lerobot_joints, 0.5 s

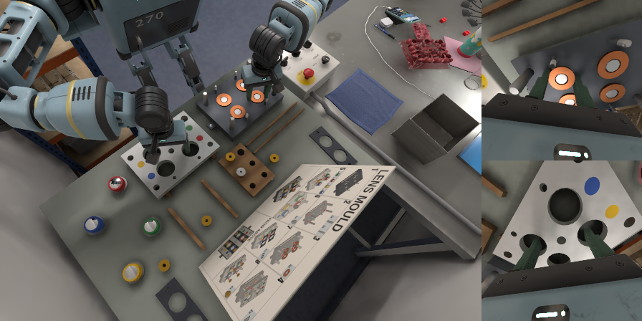R joints 122 45 -96 109 -90 85 -91, 489 -207 43, 0 0 -100, -44 -90 0, 84. L joints 112 34 -85 110 85 -94 55, 465 124 42, 0 1 -100, -34 -94 0, 46. Torso joints 385. Base. Camera 836 -252 712, -29 27 -92, 57 82 6
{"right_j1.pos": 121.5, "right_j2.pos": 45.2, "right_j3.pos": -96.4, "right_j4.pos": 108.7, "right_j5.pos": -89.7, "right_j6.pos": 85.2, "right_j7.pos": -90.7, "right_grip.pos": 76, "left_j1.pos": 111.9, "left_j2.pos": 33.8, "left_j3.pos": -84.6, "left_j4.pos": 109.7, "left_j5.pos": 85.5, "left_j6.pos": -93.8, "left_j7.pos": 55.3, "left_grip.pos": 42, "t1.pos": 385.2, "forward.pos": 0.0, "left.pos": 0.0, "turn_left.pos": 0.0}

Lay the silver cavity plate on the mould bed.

{"right_j1.pos": 121.2, "right_j2.pos": 45.1, "right_j3.pos": -96.5, "right_j4.pos": 108.8, "right_j5.pos": -90.0, "right_j6.pos": 84.9, "right_j7.pos": -90.6, "right_grip.pos": 46, "left_j1.pos": 111.9, "left_j2.pos": 33.9, "left_j3.pos": -84.6, "left_j4.pos": 109.7, "left_j5.pos": 85.5, "left_j6.pos": -93.8, "left_j7.pos": 55.3, "left_grip.pos": 34, "t1.pos": 385.2, "forward.pos": 0.1, "left.pos": -0.1, "turn_left.pos": 0.0}
